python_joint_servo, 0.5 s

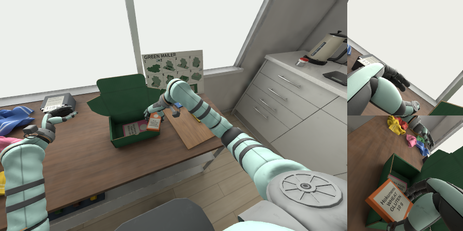R joints 48 34 -22 103 95 -102 15, 517 -105 873, -1 0 -100, 43 90 -1, 52, tips 13 8 104, 18 72 105, 3 73 105. L joints 26 14 11 102 56 -46 69, 629 223 930, 55 -82 -14, -83 -56 0, 30, tips 13 -18 104, 17 -61 105, 3 -61 105. Torso joints 197. Base. Head -22 39. Camera 168 -32 1314, 59 -29 -75, -36 -93 7
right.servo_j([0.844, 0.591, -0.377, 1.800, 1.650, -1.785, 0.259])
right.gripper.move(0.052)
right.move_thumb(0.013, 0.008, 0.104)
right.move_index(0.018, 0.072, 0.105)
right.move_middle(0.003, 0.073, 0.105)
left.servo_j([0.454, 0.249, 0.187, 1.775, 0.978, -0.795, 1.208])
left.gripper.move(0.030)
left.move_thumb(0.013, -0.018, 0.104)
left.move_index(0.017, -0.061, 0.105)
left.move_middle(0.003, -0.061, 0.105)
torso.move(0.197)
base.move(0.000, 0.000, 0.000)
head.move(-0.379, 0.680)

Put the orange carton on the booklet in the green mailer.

right.servo_j([1.164, 0.259, -0.478, 1.215, 1.720, -1.780, -0.233])
right.gripper.move(0.037)
right.move_thumb(0.014, 0.025, 0.103)
right.move_index(0.017, 0.062, 0.105)
right.move_middle(0.003, 0.066, 0.104)
left.servo_j([0.453, 0.249, 0.187, 1.776, 0.980, -0.795, 1.207])
left.move_middle(0.004, -0.061, 0.105)
